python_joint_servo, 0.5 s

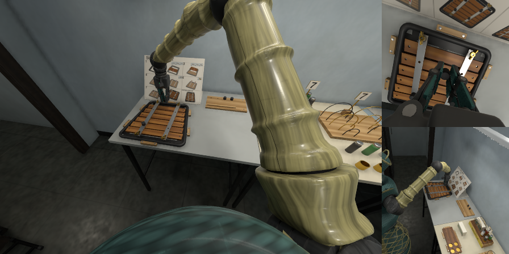R joints 128 5 21 77 -24 -56 53, 885 -102 103, -1 -1 -100, -48 -88 1, 18. Torso joints 562. Base. Head -18 45. Camera 128 -25 593, 67 -22 -71, -31 -95 0
arm.servo_j([2.228, 0.089, 0.371, 1.350, -0.427, -0.978, 0.919])
arm.gripper.move(0.018)
torso.move(0.562)
base.move(0.000, 0.000, 0.000)
head.move(-0.316, 0.785)

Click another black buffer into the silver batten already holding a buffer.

arm.servo_j([2.150, -0.020, 0.407, 1.230, -0.395, -1.000, 0.971])
arm.gripper.move(0.000)
head.move(-0.314, 0.785)
